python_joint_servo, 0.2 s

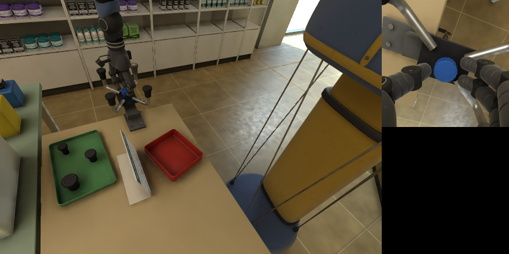R joints 91 49 -121 96 -61 -2 -160, 742 -393 962, -1 0 -100, 45 -89 0, 41, tips 0 -33 176, 15 31 178, -15 31 178. Torso joints 946. Base. Camera 702 333 1457, -25 -65 -72, -96 28 8
arm.servo_j([1.588, 0.849, -2.107, 1.670, -1.056, -0.040, -2.799])
arm.gripper.move(0.041)
arm.move_thumb(0.000, -0.033, 0.176)
arm.move_index(0.015, 0.031, 0.178)
arm.move_middle(-0.015, 0.031, 0.178)
torso.move(0.946)
base.move(0.000, 0.000, 0.000)

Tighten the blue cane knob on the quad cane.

arm.servo_j([1.590, 0.846, -2.126, 1.671, -1.033, -0.047, -2.822])
arm.gripper.move(0.034)
arm.move_thumb(0.000, -0.029, 0.176)
arm.move_index(0.015, 0.027, 0.178)
arm.move_middle(-0.015, 0.026, 0.178)
